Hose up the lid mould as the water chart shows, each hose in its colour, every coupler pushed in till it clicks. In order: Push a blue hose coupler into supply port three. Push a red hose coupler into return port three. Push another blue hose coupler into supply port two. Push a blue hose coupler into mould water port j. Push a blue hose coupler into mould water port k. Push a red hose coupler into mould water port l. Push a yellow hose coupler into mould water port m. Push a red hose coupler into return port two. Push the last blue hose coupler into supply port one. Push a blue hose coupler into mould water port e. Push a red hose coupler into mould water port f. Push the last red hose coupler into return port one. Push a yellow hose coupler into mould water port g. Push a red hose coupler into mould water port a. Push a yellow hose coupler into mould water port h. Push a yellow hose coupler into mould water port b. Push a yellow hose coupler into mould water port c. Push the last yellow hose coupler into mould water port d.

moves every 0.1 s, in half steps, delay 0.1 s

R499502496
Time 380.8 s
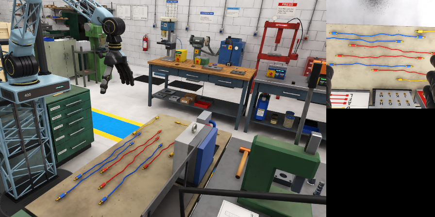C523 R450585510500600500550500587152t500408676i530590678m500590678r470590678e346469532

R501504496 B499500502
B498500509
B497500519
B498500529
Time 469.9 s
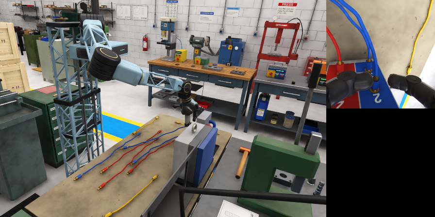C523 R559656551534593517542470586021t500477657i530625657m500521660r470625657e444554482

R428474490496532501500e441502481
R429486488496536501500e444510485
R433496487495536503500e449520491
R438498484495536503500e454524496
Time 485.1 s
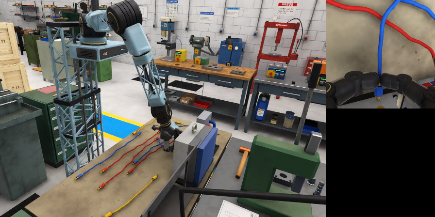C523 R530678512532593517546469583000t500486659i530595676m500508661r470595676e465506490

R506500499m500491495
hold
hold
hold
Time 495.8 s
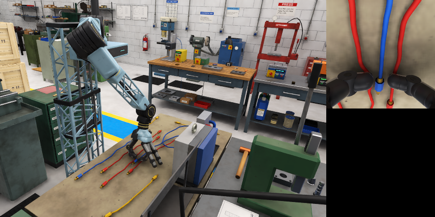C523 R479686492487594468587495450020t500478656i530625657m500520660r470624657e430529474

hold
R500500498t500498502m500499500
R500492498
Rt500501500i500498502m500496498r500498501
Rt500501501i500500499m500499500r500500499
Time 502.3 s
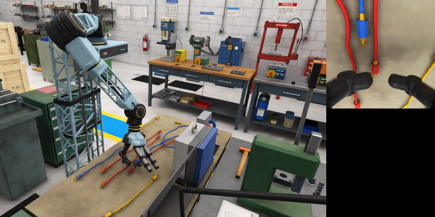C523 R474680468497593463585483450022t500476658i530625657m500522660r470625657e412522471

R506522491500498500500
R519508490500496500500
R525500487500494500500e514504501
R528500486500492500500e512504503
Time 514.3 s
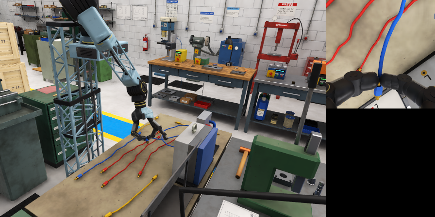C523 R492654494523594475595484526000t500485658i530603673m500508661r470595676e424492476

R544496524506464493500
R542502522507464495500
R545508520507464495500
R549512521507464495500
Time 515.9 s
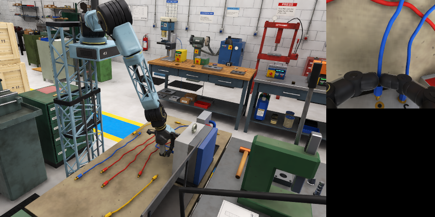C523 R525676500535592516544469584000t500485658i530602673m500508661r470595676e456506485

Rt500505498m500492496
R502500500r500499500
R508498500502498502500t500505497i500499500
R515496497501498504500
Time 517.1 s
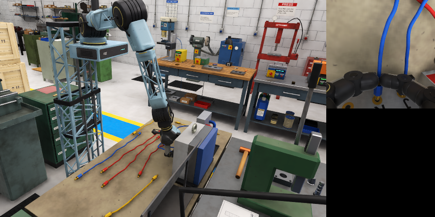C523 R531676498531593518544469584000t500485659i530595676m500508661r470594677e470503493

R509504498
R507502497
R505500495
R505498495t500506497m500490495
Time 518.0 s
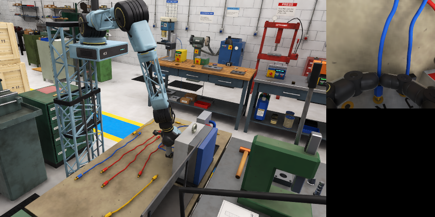C523 R533676497531593518544469585000t500485659i530595676m500508661r470594677e472503494

R509498496500498500500
R512498494500496500500
R512498494500496500500
R512498492500496500500
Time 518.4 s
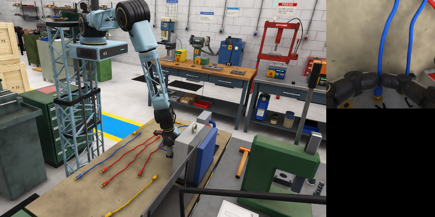C523 R533676497530593519542469585000t500485659i530595676m500508661r470594677e473504495

R516496491
R519496490500498500500
R521496488
R521496488
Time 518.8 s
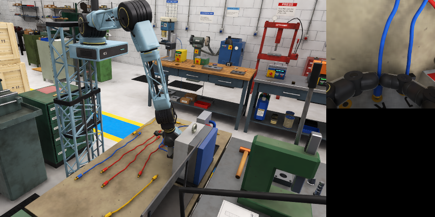C523 R534676497530593520541469586000t500485659i530595676m500508661r470594677e475504497

R523496487
R524496485
hold
hold
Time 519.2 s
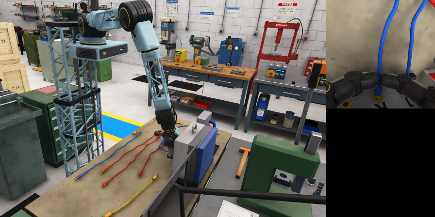C523 R534677497529593520541469586000t500485659i530595676m500508661r470594677e476504498

R523492487
R523490489
R525490489
R520492492
hold
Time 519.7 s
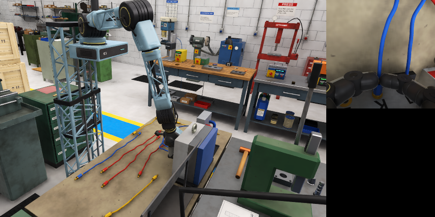C523 R535676496529594520541469586000t500485659i530595676m500508661r470594677e477503498

hold
hold
R509496496
R502498502
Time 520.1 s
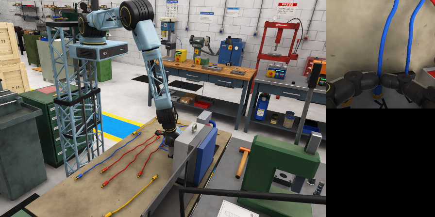C523 R535675496529594520541469586000t500485659i530595676m500508661r470594677e477503498

R500498502t500506495i500507496m500491493r500508496
Rt500498498i500520488m500503497r500519490
R502498502t500493500i500521487m500511499r500528482
Rt500492500i500516490m500513500r500522484
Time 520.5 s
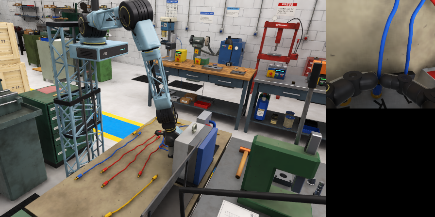C523 R535675496530594519541469586002t500483658i530606670m500509659r470607671e476503498

Rt500493500i500513490
Rt500494500i500510492r500505496
Rt500498499m500501500r500505496
R498496502t500500499
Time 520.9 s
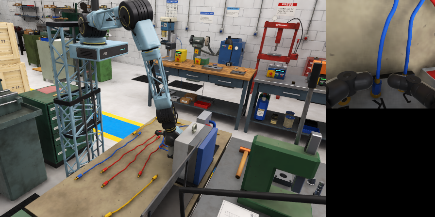C523 R535675497530593519541469586022t500476658i530623659m500521660r470619662e476503498

R491476504t500501500r500504496
R482450508500502500500
R475432511496512499500t500501501e458432487
R471428512494524501500t500501500e439428478
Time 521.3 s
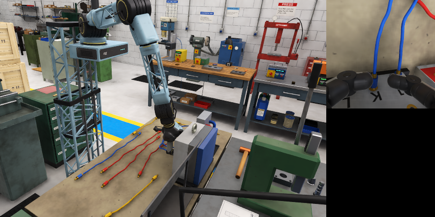C523 R533668498530594518542470585021t500476658i530625657m500521660r470624658e474497497

R464434506494532501500e428440472
R459448501494534501500e416458463
R452466495494534501500e408482455
R449478489494534501500e404502452
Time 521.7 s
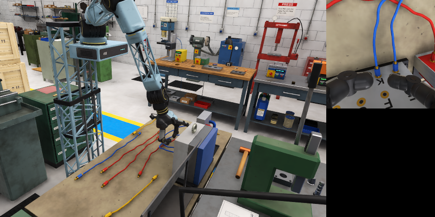C523 R524655498533594505562474574020t500477658i530625657m500520660r470624657e458484491

R448488484493534503500e408516455
R449494482493534503500e417524461
R451498481493534503500e429524468
R453500479493534503500
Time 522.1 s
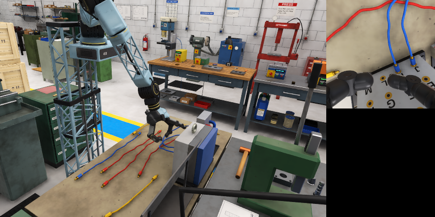C523 R512653495531595492580479556020t500477658i530625657m500520660r470624657e438486482

R454502477493534505500
R454502475493534505500
R457500474493534505500
R456500470492534507500
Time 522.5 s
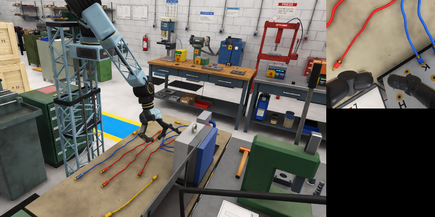C523 R502653489524595480592484535020t500477658i530625657m500520660r470624657e427491477

R457502464494534507500
R461504463494534507500
R462510459494534507500
R464520457494534507500
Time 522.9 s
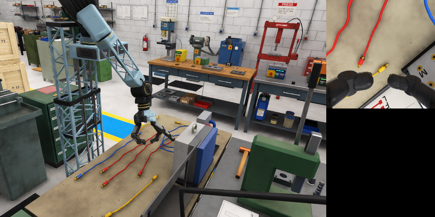C523 R492653481514595471599489510020t500477658i530625657m500520660r470624657e423492476

R475540464496534509500
R488558471496532509500
R498564479497526505500
R503558488497516503500
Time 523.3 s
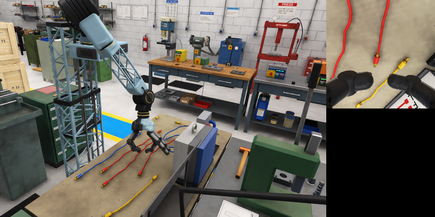C523 R487663474501594466599494485020t500477658i530625657m500520660r470624657e425500475

R501534494498508502500
hold
hold
hold
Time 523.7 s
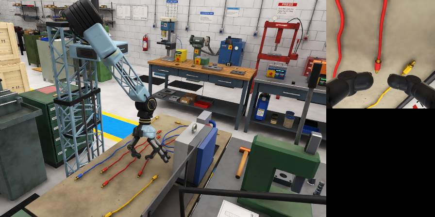C523 R487669472498594465598495480020t500477658i530625657m500520660r470624657e429508474

R498528489500502500500e498528498
R495558476500504500500e499554496
R495568478502504500500e501562496
R496560483500504500500
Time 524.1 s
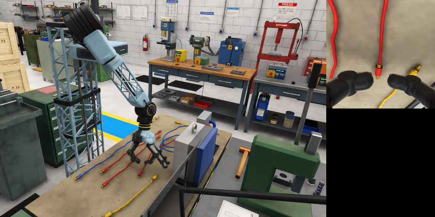C523 R487677469497594466597495478020t500477658i530625657m500520660r470624657e428514474

R497550493
R500536500
R500518500
hold
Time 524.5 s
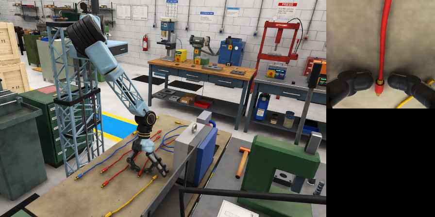C523 R486687468496594466597495476020t500477657i530625657m500520660r470624657e430524474

Rt500500501
hold
Rt500499502
R500502500
R502500500t500500502m500498500
Rt500504501m500495500
hold
Rt500504500m500495500
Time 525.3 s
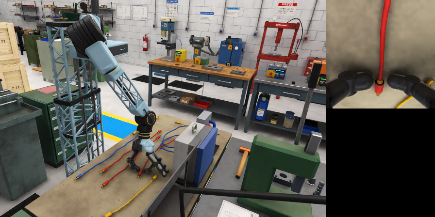C523 R486687468496594466597495476018t500478658i530625657m500519660r470624657e430524474

Rt500503500m500495500
Rt500503500m500495500
Rm500495500
Rt500503501m500495500
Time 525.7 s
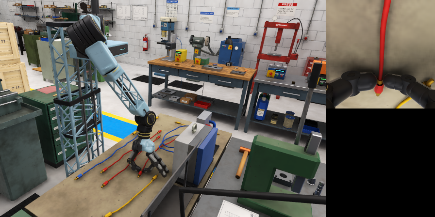C523 R486687468496594466597495476007t500482657i530625657m500513660r470624657e430524474

Rt500500499i500499500m500498499
Rt500502499i500495504m500495497r500495504
Ri500493506r500494505
Rt500503499i500495504r500494505
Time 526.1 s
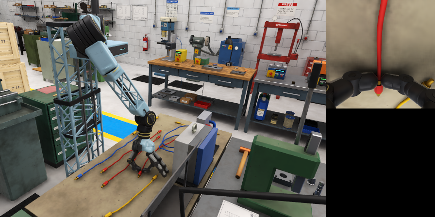C523 R487687468496594466597495476003t500484657i530623658m500510660r470624657e430524474

Ri500494505m500495498r500494505
Rt500504499i500492506r500493505
Rm500494497r500492506
R498498502t500505498i500492506m500493496r500492505
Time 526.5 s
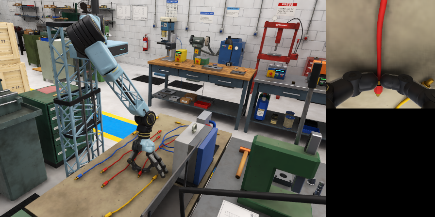C523 R487687468497594466597495477002t500484657i530620661m500509660r470616664e430524474

R498478502m500492496r500493504
R500454500500496500500t500506497i500492506m500491495r500495503e490458498
R502434500500484498500i500492505m500490495r500496503e482438498
R502424502501472496500i500492505r500495503e470424497
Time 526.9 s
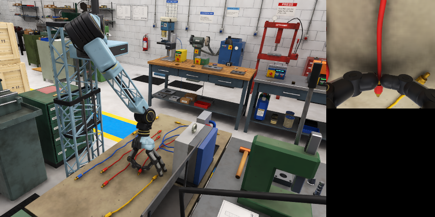C523 R486682468498594466597494478002t500484658i530613666m500509660r470607669e428519473

R502424502501466494500t500507497i500492505m500489494r500493504e467420501
R503428505502464492500t500508496i500492505m500488493r500493504e467424503
R508438512504462493500i500492504m500488493r500494503
R513442515504462493500t500509495m500487492
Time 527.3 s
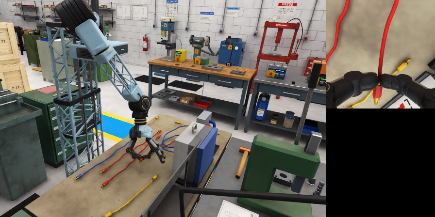C523 R487666469510594467600490501000t500485658i530603672m500508660r470601673e421503473

R519454525504464493500i500496502m500486492r500497501
R524462532504464493500i500497501r500498501
R528472539504464493500
R530482541506464493500
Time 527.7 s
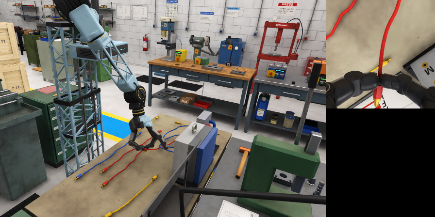C523 R492655474523594474595485529000t500485658i530597675m500508660r470597675e418491475

R531492544506464493500
R533500544505464495500
R536506543507464495500t500509495i500499501m500485491r500499501
R538512539507464495500
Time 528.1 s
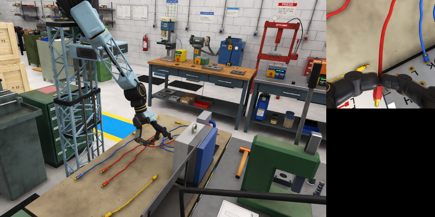C523 R499653484532593485582480553000t500485658i530595676m500508660r470596676e420489476

R540522533507464495500e529520500
R541532526507464495500e533532499
R541544511507464495500e550532505
R539554499507464495500e565536510
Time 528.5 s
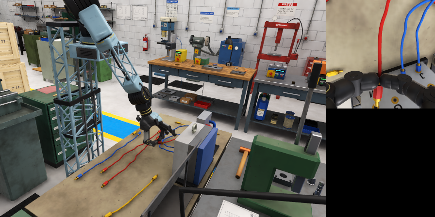C523 R508658491537593499564475572000t500485658i530595676m500508660r470595676e427493477

R537562492507468497500
R532564485507474497500
R528556486504484499500
R521542488
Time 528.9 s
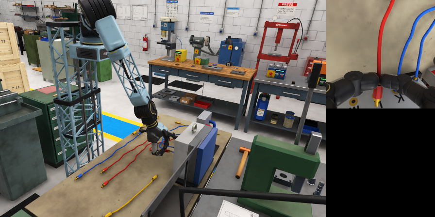C523 R516671490538592514544469584000t500485658i530595676m500508660r470595677e443502479

R512522494
Rt500508496m500487493
Rt500507496m500489493r500499500
Rt500505498i500499500m500493496
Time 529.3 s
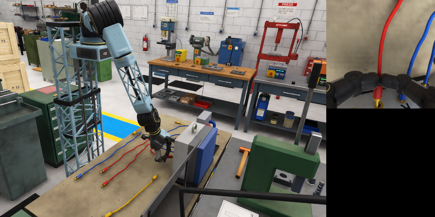C523 R519677488537591515542469585000t500485658i530594676m500508660r470595677e448507481

R500502500
R507504497501496504500e548490523
R516506493502490509500i500501500e588486544
R526504494504488509500m500492495e600488555
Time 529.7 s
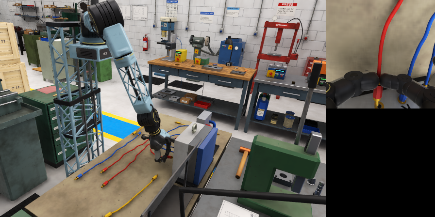C523 R519677488536592516542469585000t500485658i530593677m500508661r470594677e451507482

R522504495504488509500m500492496e589494553
R514502491501492506500e556498535
R510502494499498504500e529502519
R509504498e514504509
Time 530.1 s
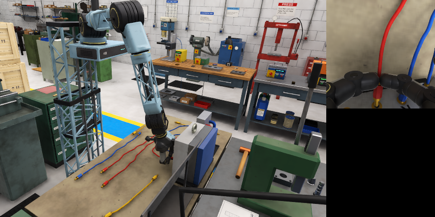C523 R524678487530593521536469588000t500485658i530595677m500508661r470594677e468505491

R508504500e505504503
R506504499
R507502497
R505498497t500506497m500491495
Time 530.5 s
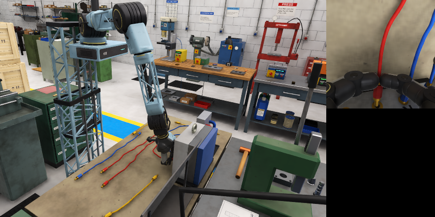C523 R526679486529593521537469588000t500485658i530595677m500508661r470594677e470506493

R504496499t500507496m500489494
R502494498t500508495m500488492
R504492499t500509495m500486492
R504490499t500510494m500485490
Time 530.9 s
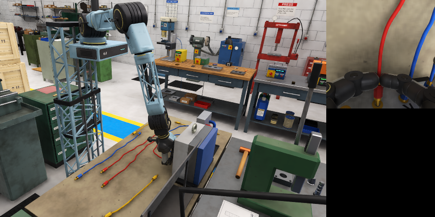C523 R526678486529593521537469588000t500486659i530595677m500508661r470594676e471506493

R505490497
Rm500484490
hold
hold
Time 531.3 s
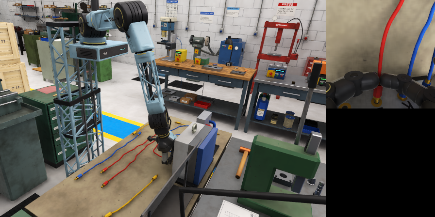C523 R526677486529593521537469588000t500486659i530595677m500508661r470594676e471505494

R507492495
R510488494
R514488493
R514492491
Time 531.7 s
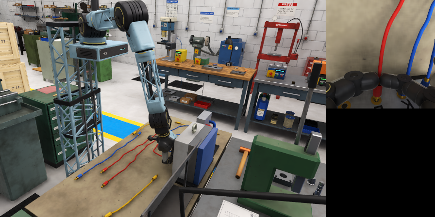C523 R527676486529593521537469588000t500485659i530595677m500508661r470594676e471504494

R516494491
R519494490
R519494488
R519494488
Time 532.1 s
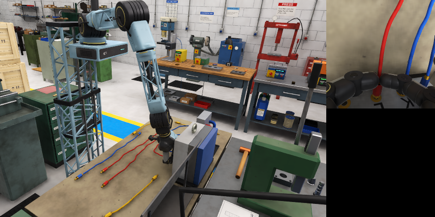C523 R528676485529593521537469588000t500485659i530595677m500508661r470594676e473504495

R521494488
R523494489
hold
R516496491
